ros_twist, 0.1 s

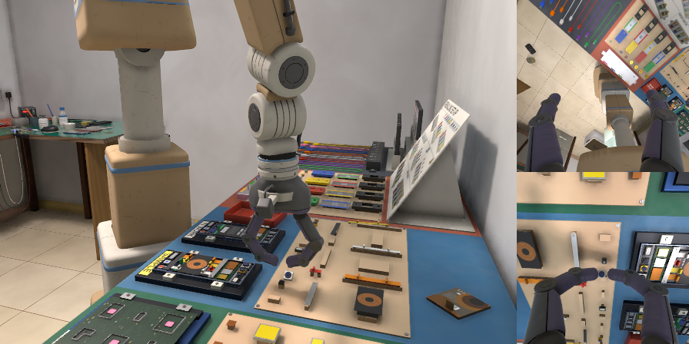R 110 -535 840, 5 -2 -100, -71 70 -5, 12, tips 0 -14 130, 0 14 131. L 397 100 1287, 0 0 -100, 0 -100 0, 126, tips 0 75 146, 0 -74 147. Base. Camera -168 -1044 1145, 41 88 -26, 91 -42 0

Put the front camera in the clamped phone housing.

right_twist: {linear: {x: -0.001, y: 0.007, z: -0.074}, angular: {x: 0.06, y: 0.08, z: 0.09}}
right_gripper: {position: 0.012}
right_thumb: {thumb_x: 0.000, thumb_y: 0.000, thumb_z: 0.000}
right_index: {index_x: 0.000, index_y: 0.000, index_z: 0.000}
left_twist: {linear: {x: 0.000, y: 0.000, z: 0.000}, angular: {x: 0.00, y: 0.00, z: 0.00}}
left_gripper: {position: 0.126}
left_thumb: {thumb_x: 0.000, thumb_y: 0.000, thumb_z: 0.000}
left_index: {index_x: 0.000, index_y: 0.000, index_z: 0.000}
cmd_vel: {linear: {x: 0.000, y: 0.000}, angular: {z: 0.00}}
